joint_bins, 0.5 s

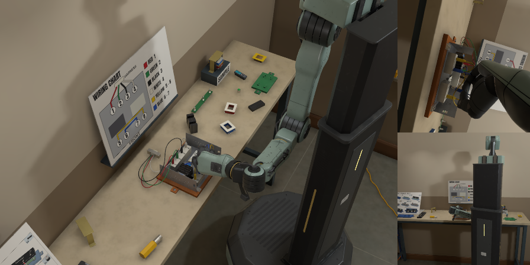R joints -107 3 103 -78 -108 6, 206 358 79, 74 -54 -40, 62 78 8, 0, tips 22 45 129, 25 66 131, 8 55 76, -14 52 67. Torso joints 660. Base. Camera -658 1197 1472, 50 -47 -73, -68 -74 0

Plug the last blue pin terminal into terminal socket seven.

128 127 123 130 129 133 0 128 128 128 128 128 128 128 128 128 128 128 128 128 128 128 128
